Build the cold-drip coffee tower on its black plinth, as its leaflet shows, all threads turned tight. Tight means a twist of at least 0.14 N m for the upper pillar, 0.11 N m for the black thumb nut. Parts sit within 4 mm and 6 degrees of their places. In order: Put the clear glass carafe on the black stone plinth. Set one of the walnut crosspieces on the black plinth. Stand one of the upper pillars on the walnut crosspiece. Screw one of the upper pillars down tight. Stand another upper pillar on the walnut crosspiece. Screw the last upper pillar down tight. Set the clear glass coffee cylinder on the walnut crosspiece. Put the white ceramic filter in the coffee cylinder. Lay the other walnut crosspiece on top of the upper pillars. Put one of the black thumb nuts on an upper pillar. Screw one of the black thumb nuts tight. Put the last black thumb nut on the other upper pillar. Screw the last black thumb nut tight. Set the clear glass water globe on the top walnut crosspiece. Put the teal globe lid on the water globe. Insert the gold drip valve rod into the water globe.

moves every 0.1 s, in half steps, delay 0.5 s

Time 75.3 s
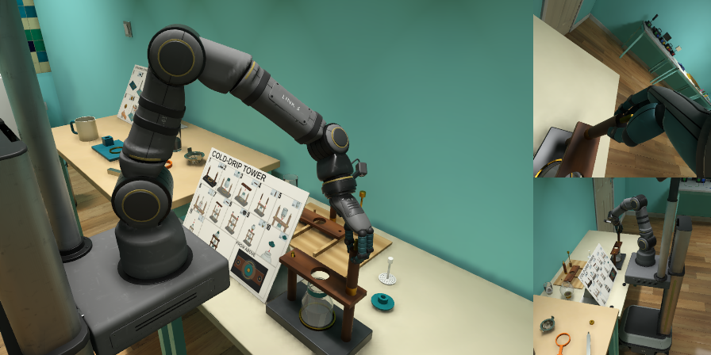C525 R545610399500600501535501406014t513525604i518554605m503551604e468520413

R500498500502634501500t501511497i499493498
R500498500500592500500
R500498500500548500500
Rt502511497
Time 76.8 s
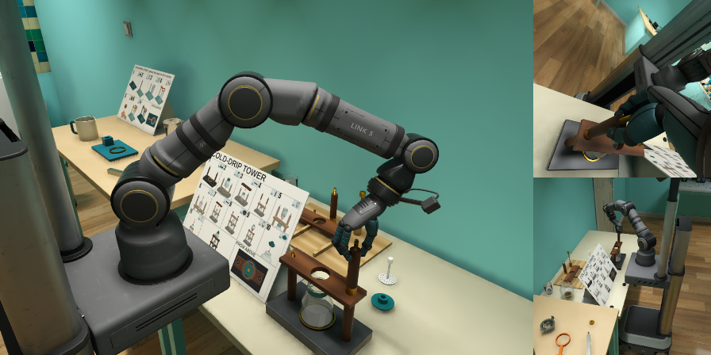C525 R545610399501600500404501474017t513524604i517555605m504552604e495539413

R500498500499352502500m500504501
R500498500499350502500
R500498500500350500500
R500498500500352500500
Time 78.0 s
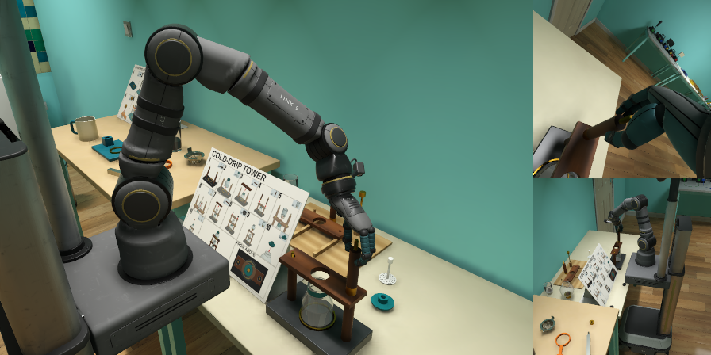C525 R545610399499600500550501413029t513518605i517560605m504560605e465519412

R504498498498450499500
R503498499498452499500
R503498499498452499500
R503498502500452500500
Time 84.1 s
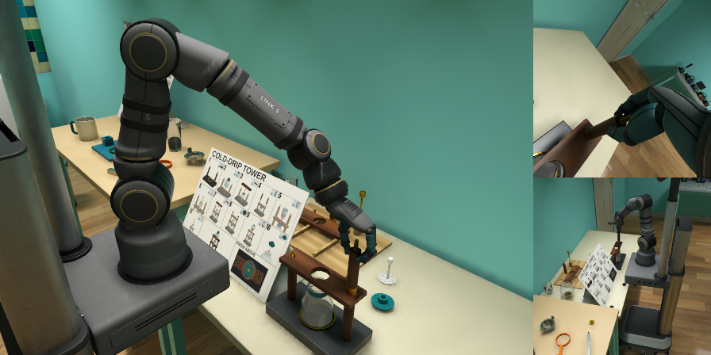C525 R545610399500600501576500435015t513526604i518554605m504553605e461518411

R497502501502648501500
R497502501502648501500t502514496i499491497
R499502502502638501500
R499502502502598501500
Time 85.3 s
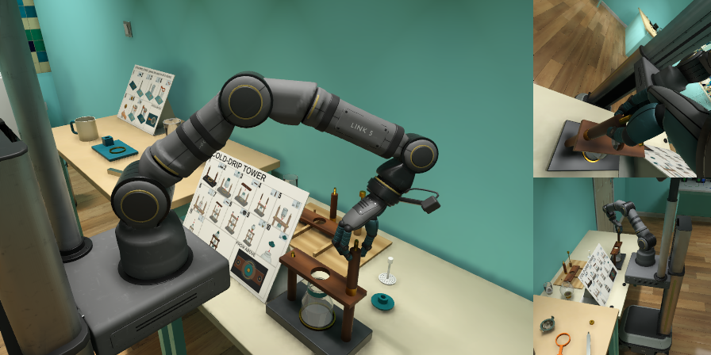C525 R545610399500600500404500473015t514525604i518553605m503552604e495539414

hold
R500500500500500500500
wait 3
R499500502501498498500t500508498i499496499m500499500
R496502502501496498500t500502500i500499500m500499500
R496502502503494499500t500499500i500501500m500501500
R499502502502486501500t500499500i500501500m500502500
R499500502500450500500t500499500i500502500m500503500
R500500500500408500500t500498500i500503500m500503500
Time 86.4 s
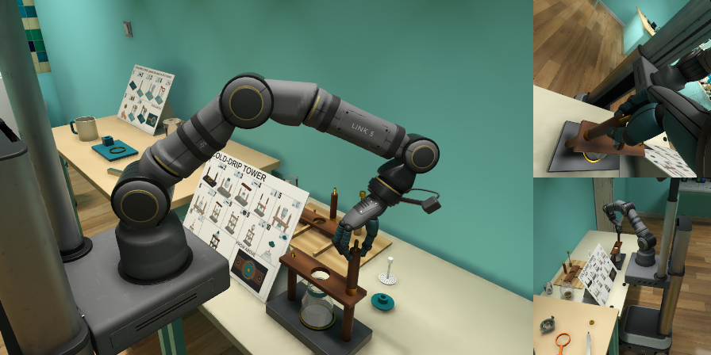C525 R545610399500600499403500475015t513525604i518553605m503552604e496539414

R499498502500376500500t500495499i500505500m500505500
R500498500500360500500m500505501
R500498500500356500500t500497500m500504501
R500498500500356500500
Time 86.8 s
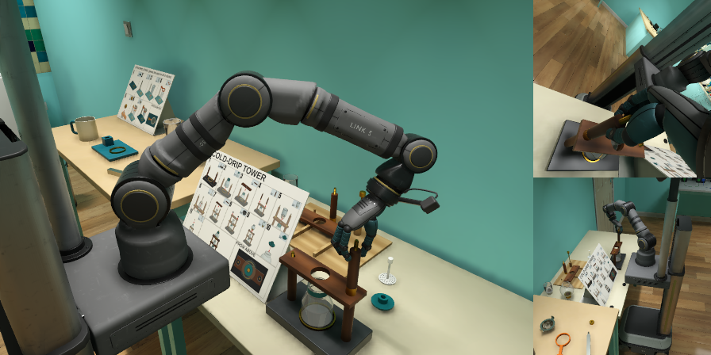C525 R545610399500600500404500471019t513522605i518555605m503553604e495538414

R502498501500356500500
R502498501498356499500m500501500
R502500501498354499500
R499500502500356500500
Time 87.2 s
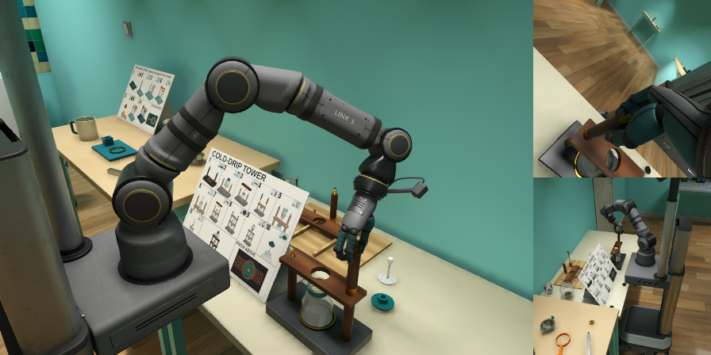C525 R545610399501600500436501423027t513519604i518559605m503558604e488532417

R499500502500364500500
R498500503500374500500
R501500503501392498500
R503500502501418498500
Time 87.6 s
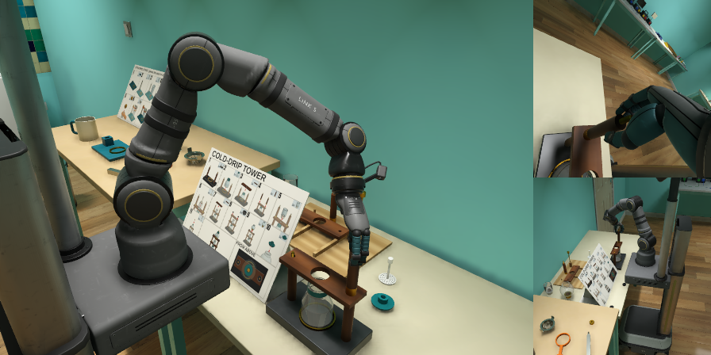C525 R545610399500600501512501401030t513517605i518560605m503560605e473522416

R504498501499438497500
R503498499499452497500
R503498499498454499500
R501500498500456500500
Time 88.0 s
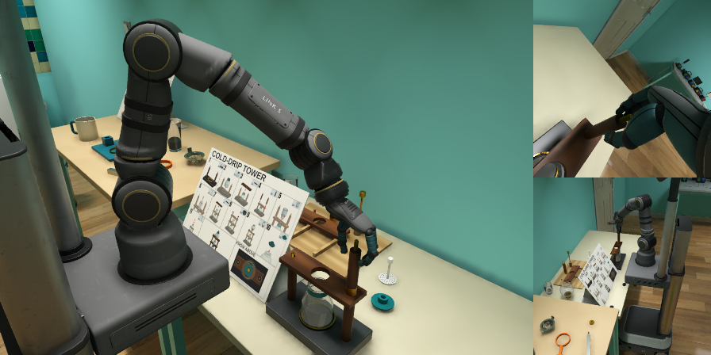C525 R545610399499600500573501432030t513517605i518560605m503561605e459517411

R503500499500454500500
R503500502500446500500
R503498502501434498500
R505498503499426497500
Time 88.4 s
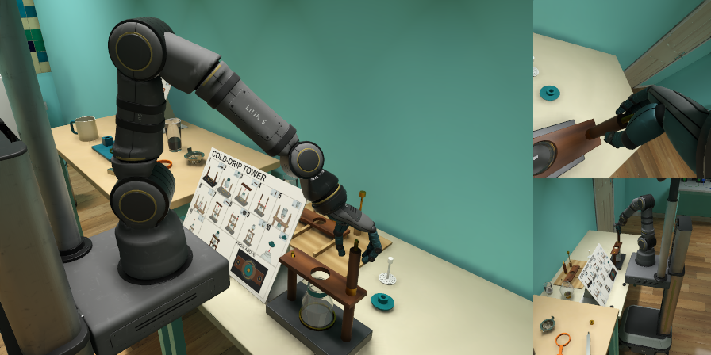C525 R545610399500600501597500475030t513517605i518560605m503561605e456517409

R505496503502416497500
R505496503499396497500
R503498502501376498500e569526457
R502500501501362498500
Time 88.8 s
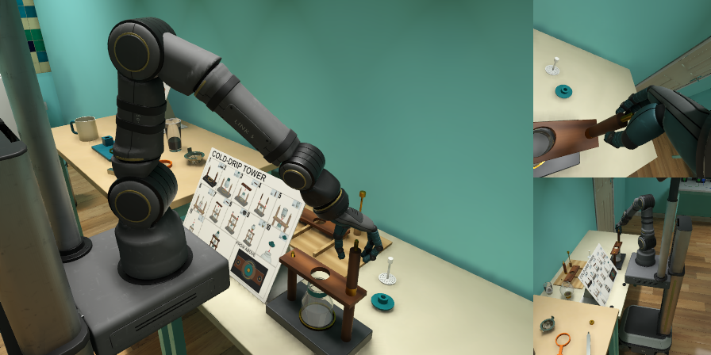C525 R545610399499600500600501496030t513517605i518560605m503561605e457517407

R500500500501356498500
R498500499500356500500
R498500499500356500500
R497502501500356500500
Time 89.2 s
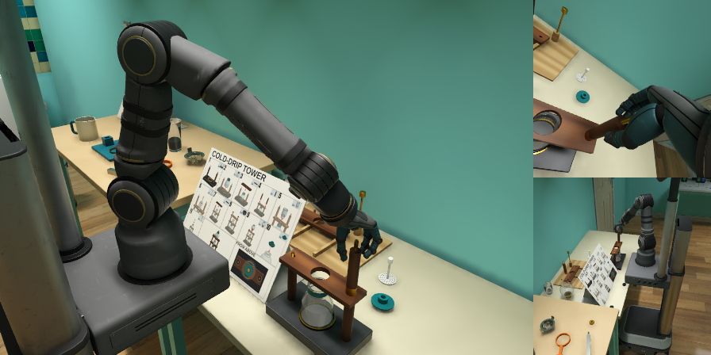C525 R545610399500600500593500537030t513517605i518560605m503561605e462518405

R497500501500370500500
R499500502500410500500
hold
R500500500499484502500
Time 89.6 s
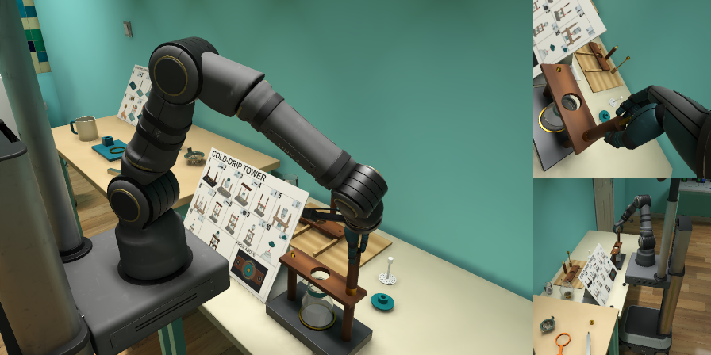C525 R545610399501600500531500595030t513517605i518560605m503561605e476525397

hold
hold
R502500501500502500500t500502500m500499500
R504498501500504500500t500506500i500496500m500495500
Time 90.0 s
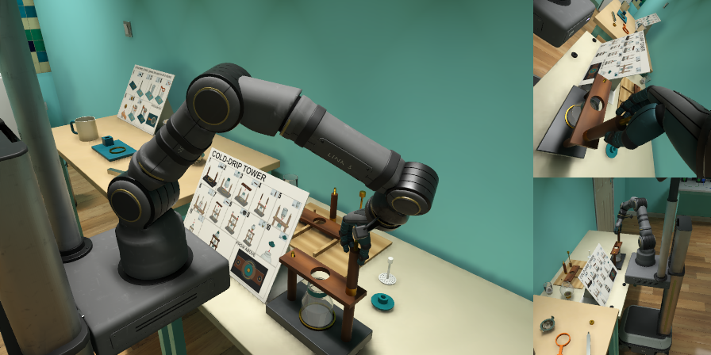C525 R545610399501600500459500591030t513517605i518560605m503561605e488534394

R503498499499506502500
R503500499499506502500t499506500i500496500m500495500
R502500501500506500500i500496500m500496500
Rt500509497i500495499m500498499
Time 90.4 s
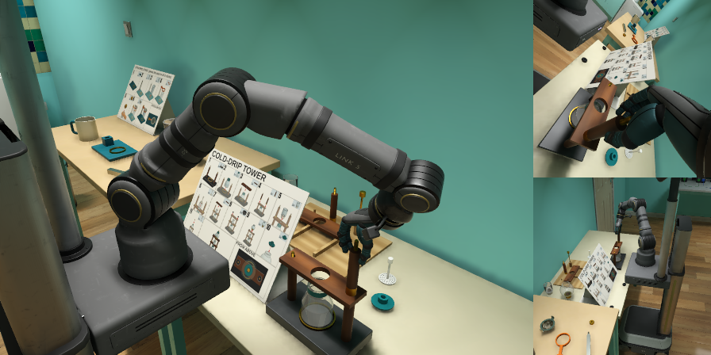C525 R545610399500600500453500588030t513517605i518560605m503561605e489535394

R499498502500506500500t502519493i500490496m500496498
R499500502500512500500t502520492i499489496m500496498
R499498504500550500500i499489496
R499498504500594500500t503521491i499487495m501496498
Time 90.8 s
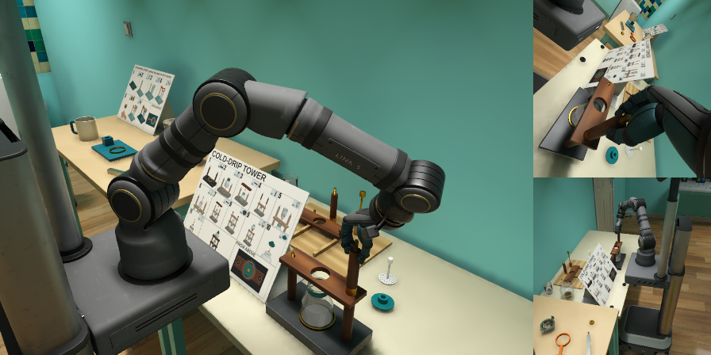C525 R545610399500600500455500590020t513523605i518556605m503555605e489535394

R499498504500630500500t504522491i499486495
R501498503500646500500t504524491i499485495m500495499
R501498503500650500500t504523491
R501498503500652500500i500486495m500496499
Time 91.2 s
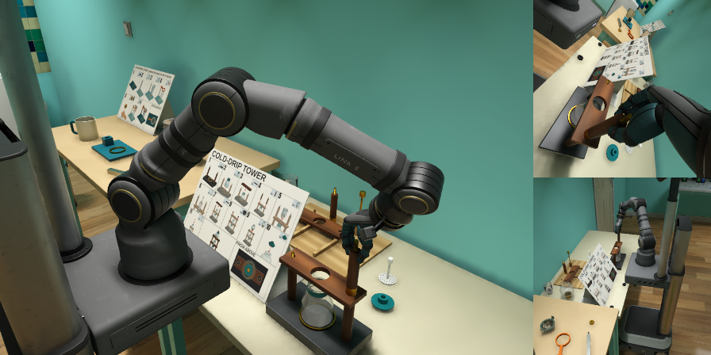C525 R545610399500600500460500592014t512526604i518554605m503552604e489535394

R501498503500652500500t504520493i500488496m500498499
R501498503500648500500t504517494i500491497m500499499
R501498503501620498500t504515496i499492498
R501498503501590498500t504513496i499493498m501500500
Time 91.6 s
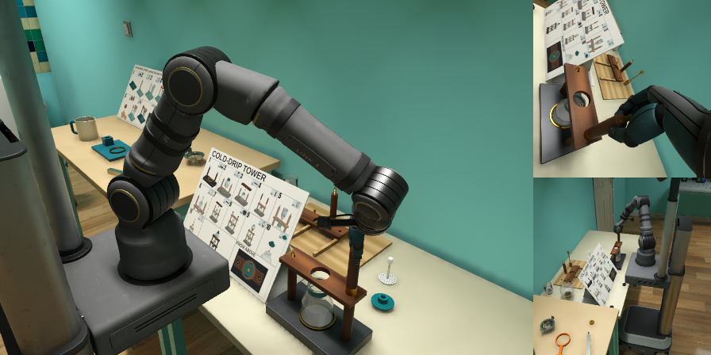C525 R545610399500600499527501596014t512526604i517553604m503551604e479527396

R501498503501564498500t504512497i499493498
R501500503500554500500t504511497i499493498
R502500501498550499500
R502500501498548499500t505512497
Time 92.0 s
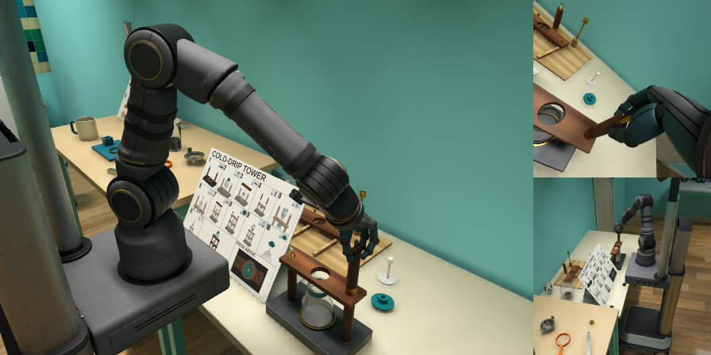C525 R545610399499600500589501545014t511525604i518553605m503551604e464519403

R502500504498546499500
R502500504500546500500t504513496i499491497m500498499
R502498504500546500500
R503498502500546500500
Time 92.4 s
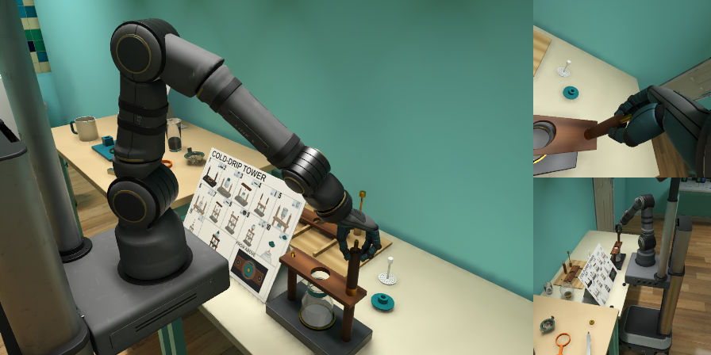C525 R545610399499600500600501508015t511525604i518554605m504552604e458517407

R503498502498546499500t504513496i500490497m500497499
R503498502498546499500t504514496
R503498502498554499500i500489497
R504500501500582500500
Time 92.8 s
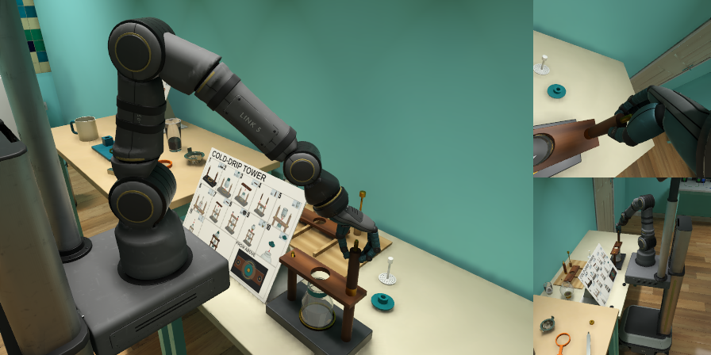C525 R545610399499600500598501482015t512526604i517555605m504552604e456517408

R504500501498614499500i499490497
R504498501498638499500t505513496i499491497
R502498501498648499500t505513496i499492497m500499499
R502500501497650501500t505512497i500493498m500499500
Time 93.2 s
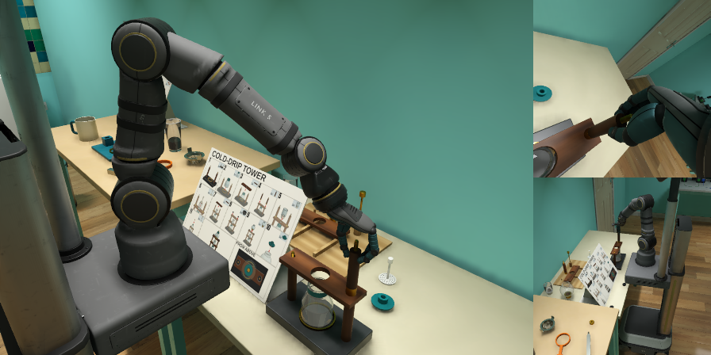C525 R545610399499600500592501460015t512526604i518555605m504552604e457517409

R502500501497652501500t505512497i500494499
R501500503499652502500i500494498
R501500503499646502500e594564510
R501500503501620503500t505510497i499495498m500500499
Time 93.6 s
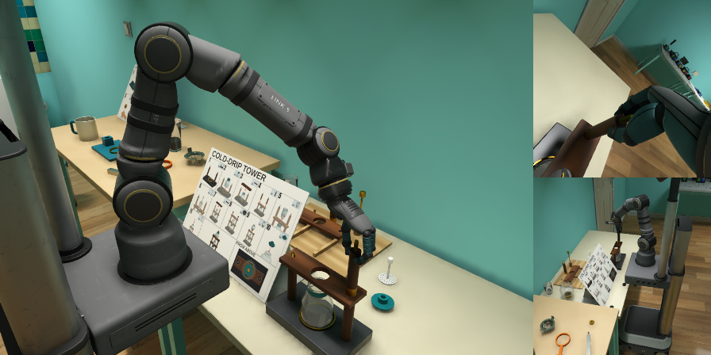C525 R545610399500600501549501413015t512525604i518554605m504551604e464519413

R499500502501594503500t503509498i499496499
R499500502502574501500t503508498
R499500502500566500500t503511496i500493498m500497499
R499500502500562500500t503514495i500492497
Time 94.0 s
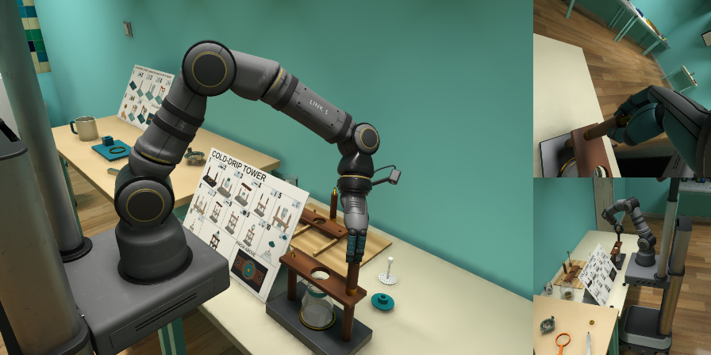C525 R545610399501600500467500406015t513524605i518553605m503552604e480526419

R500500500500562500500t502512497i499493498
R500498500502562501500t504515495i499491497m500497499
R500498500500558500500t504518494i499488497m500496499
R499498502500540500500i499488496
